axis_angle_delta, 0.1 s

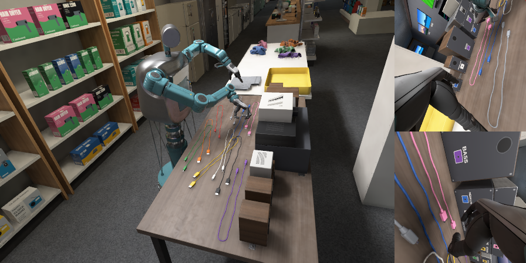R 545 -41 63, 0 -63 -78, 100 0 0, 20, tips 17 23 106, 17 72 108, 6 44 74. L 426 379 180, 13 24 -96, -89 45 0, 72, tips 15 12 123, 16 -106 124, 6 -44 74. Base. Camera 803 -1366 830, -35 78 -52, 94 33 -12

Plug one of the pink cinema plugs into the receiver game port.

right position: 0.3 0.0 -0.3; gripper: 2.1; thumb: 0.0 0.0 0.0; index: 0.0 0.0 -0.1; middle: 0.0 0.0 0.0
left position: 0.0 0.0 0.0; thumb: 0.0 0.0 0.0; index: 0.0 0.0 0.0; middle: 0.0 0.0 0.0
